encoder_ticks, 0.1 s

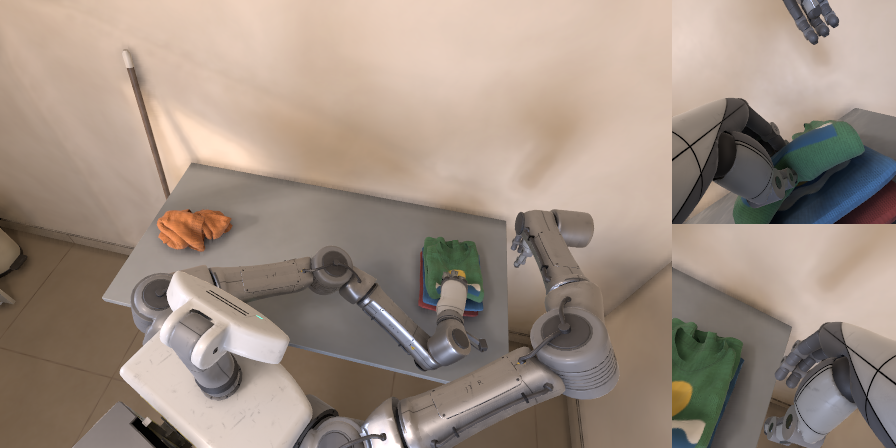R joints 111 61 -119 79 122 -44 15, 764 -327 202, -19 6 -98, 95 24 -17, 43, tips 14 21 134, 25 80 135, 7 80 135, -11 80 132. L joints 83 -12 -96 63 18 -107 119, 656 -224 71, 59 24 -78, -72 -29 -63, 3, tips 18 -46 132, 25 -65 135, 7 -65 135, -11 -61 132. Torso joints 694. Base. Camera -16 -277 1104, 51 35 -79, 58 -82 1
3311,2743,698,2952,3433,1549,2221,43,14,21,134,25,80,135,7,80,135,-11,80,132,2993,1913,952,2768,2254,830,3406,3,18,-46,132,25,-65,135,7,-65,135,-11,-61,132,694,0,0,2048

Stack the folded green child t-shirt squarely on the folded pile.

3311,2743,698,2952,3434,1549,2221,43,14,21,134,25,80,135,7,80,135,-11,80,132,2989,1902,936,2760,2234,815,3411,0,21,-72,119,22,-45,127,6,-53,130,-11,-59,132,694,0,0,2048
